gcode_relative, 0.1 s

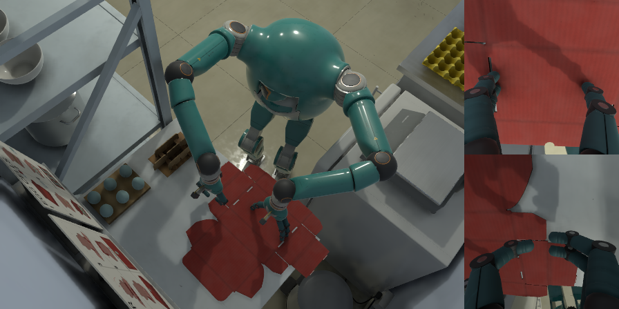R 590 -31 38, 4 10 -99, -27 -96 -11, 21, tips 0 -20 129, 12 18 130, -12 18 130. L 570 180 17, 14 -3 -99, -28 -96 -1, 126, tips 0 75 145, 12 -74 147, -12 -75 146. Base. Camera 1026 221 1376, -41 -18 -89, -47 88 4

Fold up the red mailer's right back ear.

T1 G91 G1 X1.2 Y0.4 Z-7.2 A0.0 B-0.1 C0.6 S20.1
T2 G91 G1 X0.2 Y-0.2 Z-1.6
